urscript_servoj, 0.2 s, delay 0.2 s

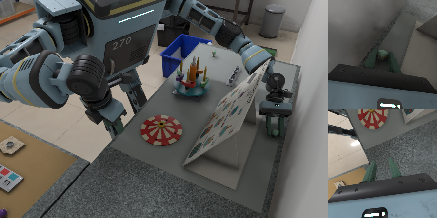R joints 105 68 -69 105 -76 97 -59, 453 -342 1033, -5 25 -97, 99 15 -1, 36. L joints 88 26 -82 40 -41 36 -79, 732 188 824, 51 -67 -54, -80 -61 0, 32. Torso joints 436. Base. Camera 914 -597 1549, -53 52 -66, 70 72 0
servoj([1.8398, 1.1796, -1.2081, 1.8280, -1.3219, 1.6962, -1.0366]) # right
rq_move(173) # right
servoj([1.5394, 0.4535, -1.4329, 0.6982, -0.7156, 0.6352, -1.3724]) # left
rq_move(180) # left
set_torso([0.436])
set_base([0.000, 0.000, 0.0000])

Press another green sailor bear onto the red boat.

servoj([1.5471, 0.4675, -1.4410, 0.7220, -0.7210, 0.6294, -1.3558]) # left
rq_move(255) # left
set_base([0.000, 0.000, -0.0001])
